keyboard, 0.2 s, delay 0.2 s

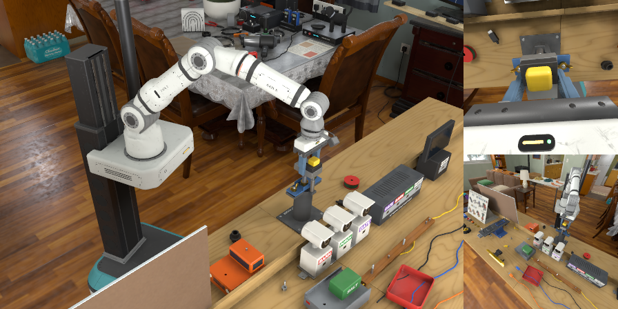R 234 906 1218, -1 100 1, -74 0 -68, 52. Base. Camera 1127, -1 57 82, 100 1 0

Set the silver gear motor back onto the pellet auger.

> f1 x10
